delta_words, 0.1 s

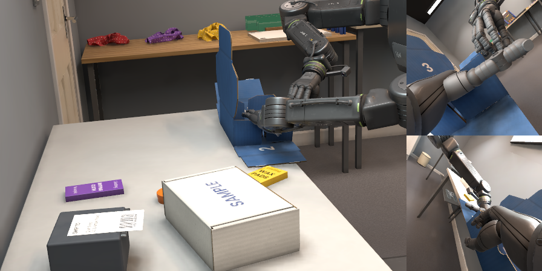R 243 419 1511, -19 94 -29, -49 -35 -80, 32, tips 14 26 104, 17 69 108, 3 71 105, -10 80 102, -22 84 88. L 131 462 1462, -7 88 48, 18 48 -86, 40, tips 102 -1 26, 18 -52 106, 3 -54 105, -15 -122 82, -32 -104 71. Base. Camera 1270, -2 29 96, 100 7 0

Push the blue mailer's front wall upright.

R right 4 down 1 tipright 1 open 32t498474501i500509498m500508500r500500500l498495502 L left 1 down 10 away 1 tipaway 0 close 2t500500500i500500500m500503501r500500500l499500499 B500500500
